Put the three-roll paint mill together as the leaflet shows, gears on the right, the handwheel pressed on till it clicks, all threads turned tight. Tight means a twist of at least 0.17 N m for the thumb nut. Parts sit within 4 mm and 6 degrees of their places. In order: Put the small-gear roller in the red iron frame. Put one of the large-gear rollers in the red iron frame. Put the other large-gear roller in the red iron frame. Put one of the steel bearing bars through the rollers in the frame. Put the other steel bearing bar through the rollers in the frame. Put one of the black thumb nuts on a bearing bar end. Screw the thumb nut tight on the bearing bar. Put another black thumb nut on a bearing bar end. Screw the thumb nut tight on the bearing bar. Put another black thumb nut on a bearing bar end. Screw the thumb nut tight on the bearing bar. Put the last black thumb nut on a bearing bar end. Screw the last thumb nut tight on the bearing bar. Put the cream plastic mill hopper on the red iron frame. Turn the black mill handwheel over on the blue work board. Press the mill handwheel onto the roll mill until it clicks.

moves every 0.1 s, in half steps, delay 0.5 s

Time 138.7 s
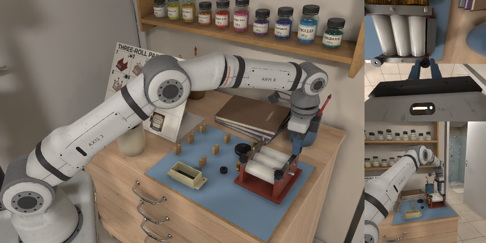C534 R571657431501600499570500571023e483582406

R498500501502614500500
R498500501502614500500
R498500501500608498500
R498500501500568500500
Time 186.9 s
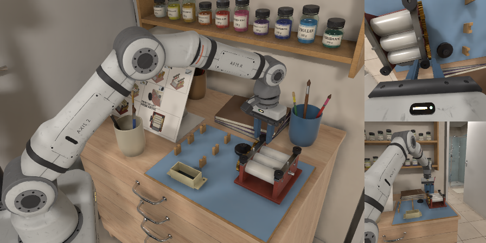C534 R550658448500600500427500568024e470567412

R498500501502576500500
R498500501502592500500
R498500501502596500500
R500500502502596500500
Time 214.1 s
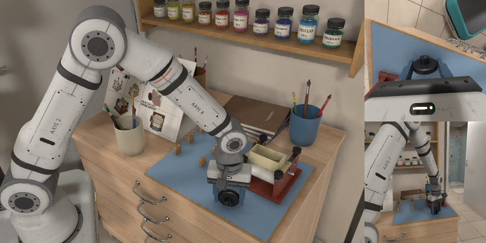C534 R518677403500600500403500523057e457550392

R528412503503530497500
R544410504505548497500
R560414506509562498500
R574430508511574498500
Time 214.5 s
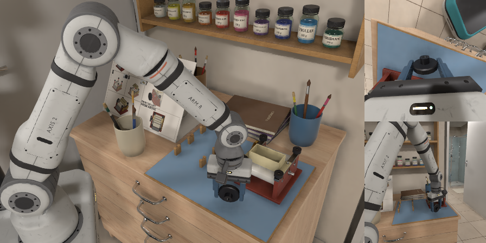C534 R518671403500600500403500524057e454548391

R580446509513580499500
R582466509513584499500
R583482507515584499500
R582498509516584500500
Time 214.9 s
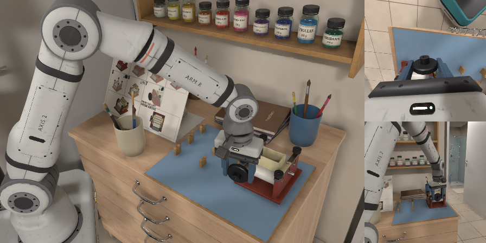C534 R528650404503600504417500556057e448544389

R582512509518584502500
R582532509518584504500
R581550507518580504500
R570568507518572504500
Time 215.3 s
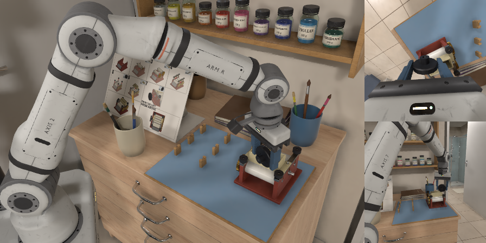C534 R543642406507599509458494591057e453548389

R558578506516560504500
R542580506512544503500
R523572506508528502500
R509552504
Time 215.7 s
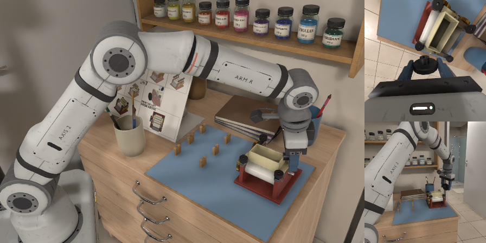C534 R564648409512598516527481594057e469560389

R500532502500504500500
R498516501
hold
hold
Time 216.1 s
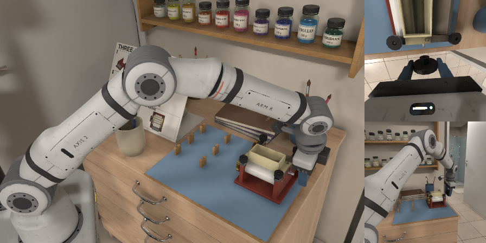C534 R573663410515597520557475578057e478570389

hold
R498498501
R495498505500500498500
R494498507
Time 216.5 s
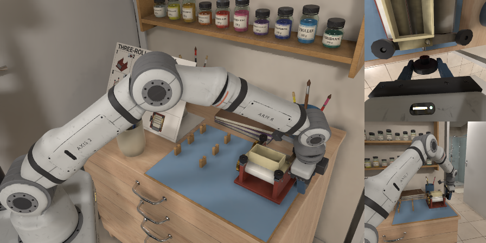C534 R573669411515597520560475576057e480573390

R494498507
R495500505
R493500504502498500500
R492500506
R493500504
R493498504
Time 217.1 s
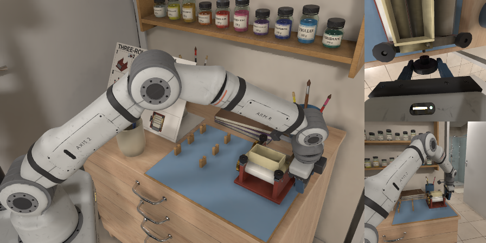C534 R572669412516597520560474576057e480572390

R495498505
R492498506
R492496506
R493496504
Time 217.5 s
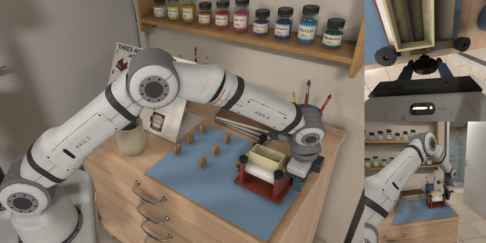C534 R571669413516596521559473576057e479572390

R493498504
R493498504
R493498504
R492498506
